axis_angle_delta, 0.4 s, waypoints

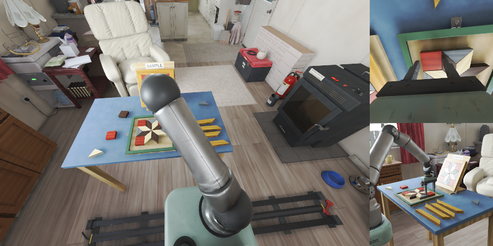R 561 237 41, 0 -1 -100, -100 0 0, 61. Base. Camera 8 142 689, 62 -6 -78, -10 -99 0

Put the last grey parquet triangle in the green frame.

position: 0.1 -0.3 1.4
base: 0.0 0.0 0.0
